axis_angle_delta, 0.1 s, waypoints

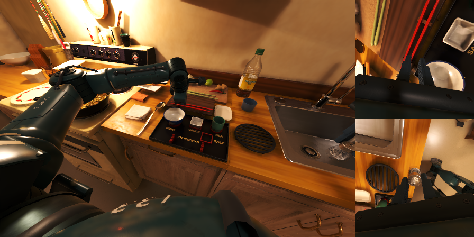R 404 -299 187, 1 0 -100, -91 -42 -1, 28. L 576 169 95, 49 2 -87, -86 -18 -48, 17. Base. Head 20 42. Camera 108 29 421, 70 25 -67, 34 -94 0

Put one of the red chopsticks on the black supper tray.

right position: 0.0 0.0 0.1; rotation: -0.12 0.99 -0.01 0.5; gripper: 1.9
left position: 0.8 -0.4 -1.8; rotation: 0.44 -0.09 -0.89 9.5; gripper: 1.4
base: 0.0 0.1 0.0
head: -0.3 -0.1
